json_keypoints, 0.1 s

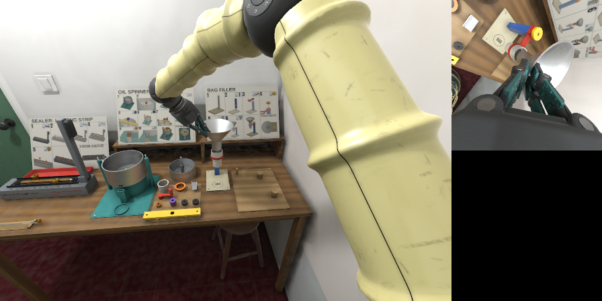R 845 103 325, 35 -48 -80, 47 -65 60, 7. Camera 140 1 665, 85 1 -52, 1 -100 0
{"arm": {"points": [803.4, 160.8, 421.5, 839.0, 111.4, 317.2, 851.8, 93.8, 333.5]}}

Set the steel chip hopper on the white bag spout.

{"arm": {"points": [803.8, 162.6, 413.4, 842.0, 110.0, 312.0, 851.4, 97.2, 324.2]}}
